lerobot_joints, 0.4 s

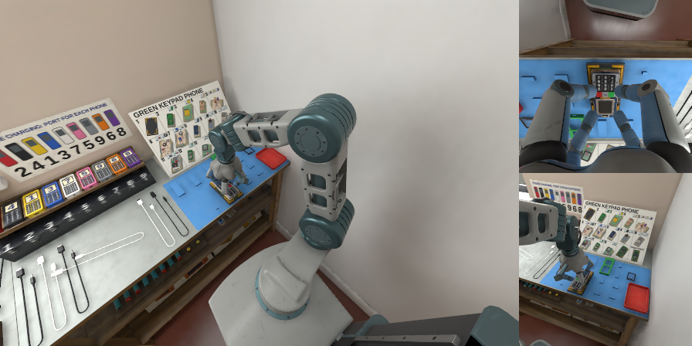R joints 76 -97 10 115 3 46 -36, 461 -39 72, 17 3 -98, 57 81 12, 48, tips 0 -33 157, 33 0 157, 0 34 157, -33 0 157. Torso joints 480. Base. Camera 4 119 667, 54 -37 -76, -57 -82 0
{"j1.pos": 76.4, "j2.pos": -96.9, "j3.pos": 9.9, "j4.pos": 114.6, "j5.pos": 2.8, "j6.pos": 45.7, "j7.pos": -35.9, "grip.pos": 30, "thumb_x.pos": 0.0, "thumb_y.pos": -33.2, "thumb_z.pos": 157.4, "index_x.pos": 33.4, "index_y.pos": 0.0, "index_z.pos": 157.3, "middle_x.pos": 0.0, "middle_y.pos": 33.7, "middle_z.pos": 157.2, "ring_x.pos": -32.8, "ring_y.pos": 0.0, "ring_z.pos": 157.0, "t1.pos": 479.6, "forward.pos": 0.0, "left.pos": 0.0, "turn_left.pos": 0.0}

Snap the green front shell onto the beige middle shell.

{"j1.pos": 73.4, "j2.pos": -90.7, "j3.pos": 13.6, "j4.pos": 108.3, "j5.pos": 1.8, "j6.pos": 49.7, "j7.pos": -38.5, "grip.pos": 30, "thumb_x.pos": 0.0, "thumb_y.pos": -33.3, "thumb_z.pos": 157.1, "index_x.pos": 33.3, "index_y.pos": 0.0, "index_z.pos": 157.0, "middle_x.pos": 0.0, "middle_y.pos": 32.9, "middle_z.pos": 157.1, "ring_x.pos": -32.6, "ring_y.pos": 0.0, "ring_z.pos": 157.0, "t1.pos": 479.6, "forward.pos": 0.0, "left.pos": 0.0, "turn_left.pos": 0.0}
